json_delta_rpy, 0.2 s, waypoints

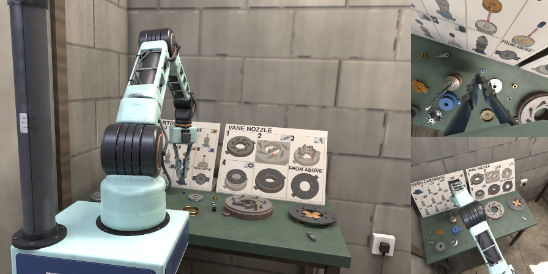R 622 26 92, 1 1 -100, 47 -88 0, 11. Base. Camera -580 -229 452, 98 14 -17, 14 -99 4

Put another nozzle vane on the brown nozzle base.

{"arm": {"position": {"x": -16.5, "y": -64.7, "z": 0.0}, "rotation": {"roll": -0.5, "pitch": 0.0, "yaw": -1.5}, "grip": 0.05}}
